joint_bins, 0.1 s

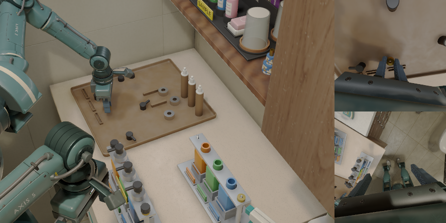R joints 119 15 -92 88 118 -97 74, 416 -9 353, 0 0 -100, 0 -100 0, 110. L joints 59 128 -107 110 95 -46 2, 89 589 36, 0 1 -100, 40 -92 -1, 21. Torso joints 464. Base. Camera 750 -380 1063, -30 67 -67, 92 39 -2

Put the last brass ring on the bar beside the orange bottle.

128 128 128 128 128 128 128 255 125 123 142 132 127 120 144 37 128 128 128 128
